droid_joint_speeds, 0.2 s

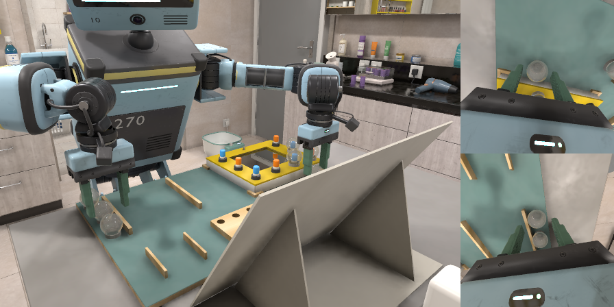R joints 135 48 -101 109 99 -87 55, 490 -229 82, 0 0 -100, 9 -100 0, 57. L joints 116 51 -81 96 87 -95 50, 547 297 53, 1 0 -100, 9 -100 0, 57. Torso joints 355. Base. Camera 1111 -360 420, -77 52 -37, 56 83 0

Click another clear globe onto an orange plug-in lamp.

[0.00, 0.00, 0.00, 0.00, 0.00, 0.00, 0.00, 0.49, -0.01, 0.01, -0.11, 0.01, -0.02, 0.12, 0.00, 0.48, 0.000, 0.000, 0.000, 0.00]
